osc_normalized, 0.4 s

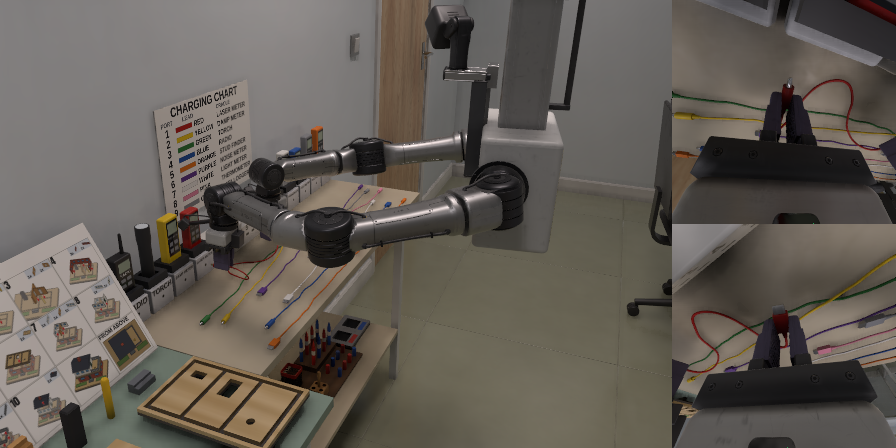R 628 78 58, 0 0 -100, -45 -89 0, 15. L 680 268 58, 8 0 -100, -5 -100 0, 10. Base. Camera 81 1514 768, 22 -89 -41, -97 -24 0

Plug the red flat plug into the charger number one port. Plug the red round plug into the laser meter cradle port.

[-0.002, 0.021, -0.002, -0.001, -0.004, 0.287, 1.00, 0.119, -0.109, -0.097, -0.012, -0.002, -0.136, 1.00, 0.000, 0.000, 0.000]
